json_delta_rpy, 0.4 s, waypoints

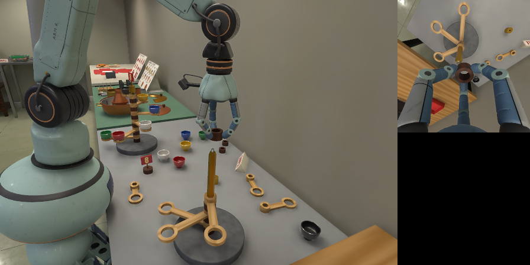R 345 -265 357, 1 1 -100, 97 25 1, 29, tips 0 -21 146, 20 12 147, -20 11 146. Base. Camera 67 -743 595, 39 83 -40, 91 -42 2

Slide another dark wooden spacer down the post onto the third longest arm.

{"arm": {"position": {"x": -15.6, "y": -8.4, "z": -115.5}, "rotation": {"roll": 6.7, "pitch": -23.5, "yaw": -1.3}, "grip": 0.10, "thumb": {"thumb_x": 0.0, "thumb_y": 11.5, "thumb_z": -4.6}, "index": {"index_x": -14.8, "index_y": -10.9, "index_z": -8.0}, "middle": {"middle_x": 15.1, "middle_y": -7.7, "middle_z": -6.4}}}
